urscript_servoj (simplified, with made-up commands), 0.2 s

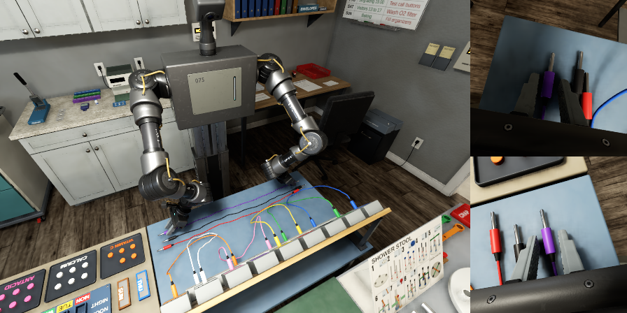R joints 60 8 -140 93 -82 -30 105, 300 -328 21, 3 -63 -78, -100 -4 -1, 27. L joints 58 14 -142 99 -81 -34 112, 249 375 21, -3 63 -78, 100 6 0, 27. Torso joints 928. Base. Camera 952 -230 944, -72 27 -64, 36 93 -1
right: servoj([1.0479, 0.1354, -2.4484, 1.6237, -1.4289, -0.5270, 1.8402])
right: rq_move(193)
left: servoj([1.0137, 0.2470, -2.4819, 1.7310, -1.4086, -0.5849, 1.9563])
left: rq_move(193)
set_torso([0.928])
set_base([0.000, 0.000, 0.0000])

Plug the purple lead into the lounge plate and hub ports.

right: servoj([1.0329, 0.1199, -2.4509, 1.5848, -1.4354, -0.5131, 1.8293])
left: servoj([0.9984, 0.2324, -2.4848, 1.7012, -1.4146, -0.5809, 1.9595])
set_base([0.000, 0.000, 0.0001])
